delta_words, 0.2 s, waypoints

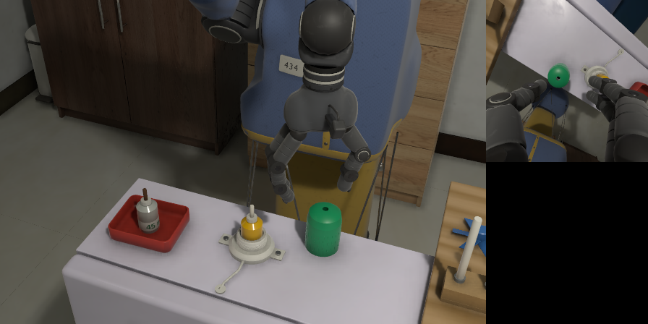R 115 611 755, 0 100 -7, -99 -1 -14, 75, tips 0 -49 177, 15 48 178, -15 49 178. Camera 1671, 0 60 80, 100 0 0

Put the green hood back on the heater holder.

R right 25 down 11 near 2 tipaway 3 ccw 1 open 1t500500500i500500500m500500500
